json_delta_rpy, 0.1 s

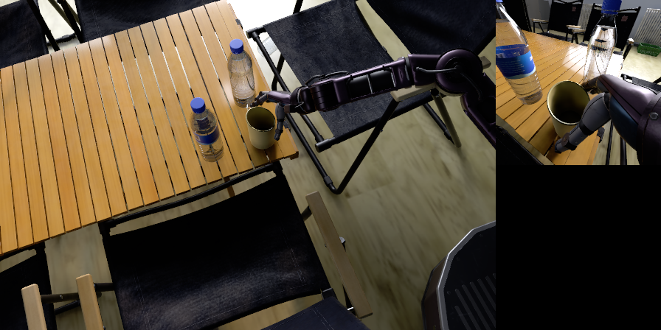R 504 -622 524, 57 10 -82, 18 -98 0, 81, tips 13 -19 99, 18 96 101, 3 98 101, -11 99 97, -23 92 83. Camera 673 21 1520, -8 -48 -88, -94 32 -9

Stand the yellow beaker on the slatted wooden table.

{"arm": {"position": {"x": -8.8, "y": 1.9, "z": 12.8}, "little": {"little_x": 0.0, "little_y": 1.5, "little_z": -1.1}}}
